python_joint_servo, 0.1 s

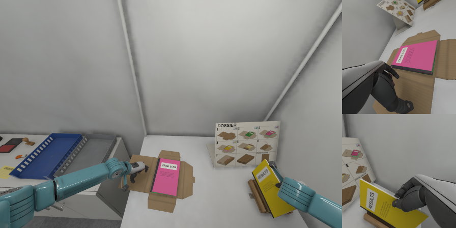R joints -16 65 -22 120 6 -87 145, 312 -476 1057, 38 -3 -93, -4 -100 2, 0, tips 15 41 124, 21 54 125, 4 54 125. L joints 35 38 -76 79 47 -29 4, 412 181 915, -5 5 -100, -73 68 7, 47, tips 16 -4 123, 15 -89 124, 6 -43 74. Torso joints 569. Base. Camera 100 1 1637, 77 1 -64, 1 -100 0
right.servo_j([-0.271, 1.131, -0.379, 2.097, 0.099, -1.518, 2.536])
right.gripper.move(0.000)
right.move_thumb(0.015, 0.041, 0.124)
right.move_index(0.021, 0.054, 0.125)
right.move_middle(0.004, 0.054, 0.125)
left.servo_j([0.615, 0.670, -1.325, 1.374, 0.826, -0.498, 0.078])
left.gripper.move(0.047)
left.move_thumb(0.016, -0.004, 0.123)
left.move_index(0.015, -0.089, 0.124)
left.move_middle(0.006, -0.043, 0.074)
torso.move(0.569)
base.move(0.000, 0.000, 0.000)

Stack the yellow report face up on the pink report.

right.servo_j([-0.282, 1.195, -0.347, 2.160, 0.160, -1.552, 2.553])
right.move_thumb(0.020, 0.079, 0.103)
right.move_index(0.019, 0.031, 0.112)
right.move_middle(0.005, 0.040, 0.117)
left.gripper.move(0.048)
left.move_thumb(0.015, -0.004, 0.123)
left.move_middle(0.006, -0.043, 0.075)
